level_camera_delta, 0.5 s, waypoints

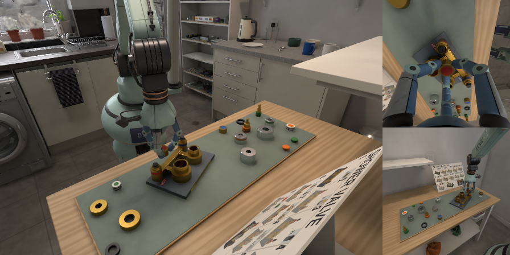R -88 358 488, 0 100 2, 3 -2 100, 25, tips 0 -19 146, 18 11 145, -19 11 146. Base. Camera 469, -1 51 86, 100 2 0

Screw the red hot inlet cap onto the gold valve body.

R480504479499496500485t500518491i478487487m523486486 B500500500
